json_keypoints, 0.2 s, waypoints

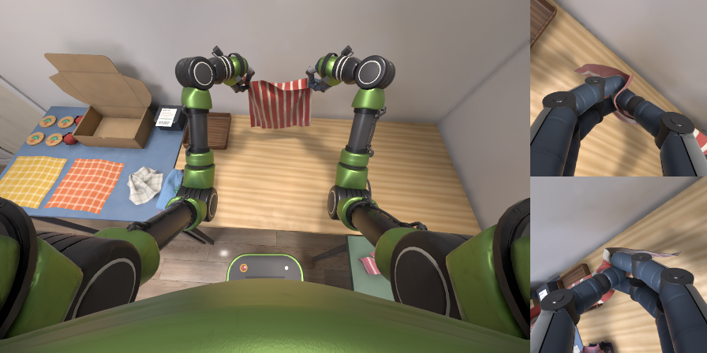R 697 -166 363, 58 20 -79, -36 -80 -47, 0, tips 0 -1 143, 12 2 146, -12 -1 144. L 698 67 360, 57 -21 -80, 37 -80 47, 0, tips 0 3 145, 12 -3 146, -12 -4 148. Base. Head 0 63. Camera 98 0 829, 45 0 -89, 0 -100 0
{"right": {"points": [627.4, -190.5, 457.5, 700.4, -157.9, 367.4, 693.1, -173.9, 357.9], "thumb": [0.0, -1.4, 142.6], "index": [11.5, 2.4, 145.7], "middle": [-11.5, -1.0, 144.4]}, "left": {"points": [629.5, 92.5, 455.8, 701.3, 59.1, 365.1, 694.0, 75.1, 355.6], "thumb": [0.0, 2.5, 145.1], "index": [11.5, -2.7, 145.5], "middle": [-11.5, -4.2, 147.6]}, "base": [0.0, 0.0, 0.000], "head": [0.001, 1.099]}

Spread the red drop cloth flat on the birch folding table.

{"right": {"points": [626.9, -190.4, 458.4, 700.1, -158.6, 368.2, 692.8, -174.7, 358.9], "thumb": [0.0, 21.2, 127.7], "index": [11.5, -19.7, 132.6], "middle": [-11.5, -19.2, 133.5]}, "left": {"points": [629.4, 93.0, 456.9, 701.2, 59.1, 366.4, 693.5, 75.9, 356.4], "thumb": [0.0, -26.5, 125.6], "index": [11.5, 18.6, 133.2], "middle": [-11.5, 21.4, 132.8]}, "base": [0.2, -0.5, 0.000], "head": [0.008, 1.099]}
